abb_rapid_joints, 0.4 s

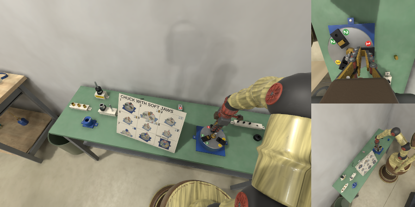R joints 9 10 39 99 0 32 -100, 520 -78 102, 0 0 -100, 100 1 0, 11. Torso joints 319. Base. Camera 49 206 922, 58 12 -81, 21 -98 0
MoveAbsJ [9.3,10.0,38.6,98.8,0.3,32.4,-100.2], vmax, fine, tool0;
g_MoveTo 11.3;
Set_torso [319.4];
Set_base [0.0,0.0,0.0];

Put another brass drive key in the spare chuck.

MoveAbsJ [9.3,10.0,38.7,98.9,0.3,32.3,-100.2], vmax, fine, tool0;
g_MoveTo 27.4;
